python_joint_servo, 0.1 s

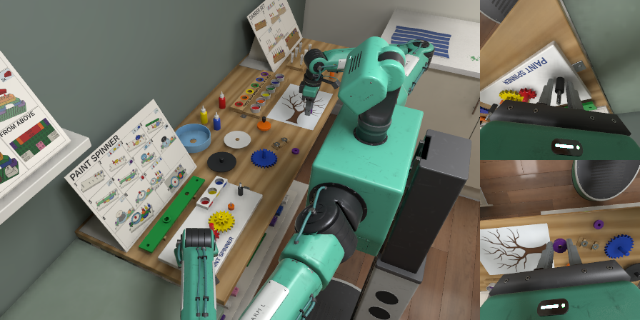R joints 89 102 -89 136 -89 90 -151, 325 -453 125, 0 1 -100, -9 100 1, 27. L joints 55 80 -73 138 66 -61 17, 414 280 42, 28 -27 -92, 69 72 0, 27. Torso joints 682. Base. Camera 5 812 1050, 32 -66 -68, -90 -44 0
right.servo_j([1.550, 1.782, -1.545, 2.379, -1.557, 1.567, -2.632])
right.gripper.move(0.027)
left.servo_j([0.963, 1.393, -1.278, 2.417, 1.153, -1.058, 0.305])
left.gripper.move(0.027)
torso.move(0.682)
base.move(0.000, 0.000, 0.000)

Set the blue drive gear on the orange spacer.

right.gripper.move(0.000)
left.servo_j([0.985, 1.397, -1.258, 2.426, 1.188, -1.081, 0.301])
left.gripper.move(0.032)
